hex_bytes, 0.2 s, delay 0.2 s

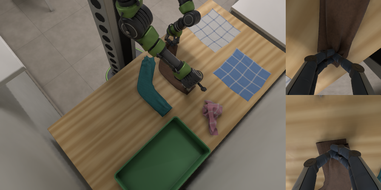R 276 946 383, 0 100 0, -75 1 -67, 0, tips 0 -1 143, 12 1 145, -12 1 145. L 190 946 689, 0 100 0, -99 0 16, 0, tips 0 7 146, 12 -5 147, -12 -4 147. Base. Camera 1750, 1 94 33, 100 -1 0

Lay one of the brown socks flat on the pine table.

8247D47E5800800800FF98008008008008008008008008007FB7E97E6800800800FFF800800800800800800800800800800800800
